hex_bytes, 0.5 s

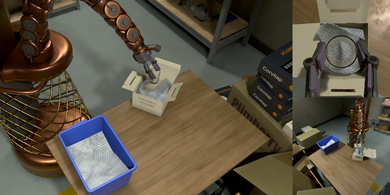R 101 1003 1039, 56 80 -22, -36 -1 -93, 51. Camera 1215, 4 75 66, 100 -6 0

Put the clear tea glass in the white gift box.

7238188A98208057E8883
